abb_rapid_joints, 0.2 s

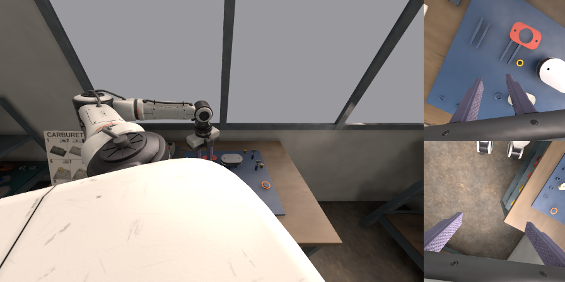R joints 132 5 -104 69 132 -97 61, 441 5 423, 0 0 -100, 0 100 0, 128. L joints 95 117 -106 121 81 -81 -66, 224 520 105, 0 1 -100, 95 32 0, 47. Torso joints 385. Base. Head 70 38. Camera 100 81 587, 27 74 -61, 94 -34 0
T_ROB_R: MoveAbsJ [131.8,4.7,-104.4,68.7,132.2,-96.8,61.1], vmax, fine, tool0;
T_ROB_R: g_MoveTo 128.0;
T_ROB_L: MoveAbsJ [95.0,116.9,-106.3,121.4,81.2,-81.4,-65.8], vmax, fine, tool0;
T_ROB_L: g_MoveTo 46.7;
Set_torso [384.8];
Set_base [0.0,0.0,0.0];
Set_head [69.9,37.9];

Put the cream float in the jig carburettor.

T_ROB_R: MoveAbsJ [131.8,4.8,-104.4,68.7,132.2,-96.7,61.1], vmax, fine, tool0;
T_ROB_L: MoveAbsJ [95.9,109.9,-108.8,124.4,80.8,-80.1,-56.8], vmax, fine, tool0;
Set_base [0.0,-0.1,0.0];
Set_head [69.8,38.0];
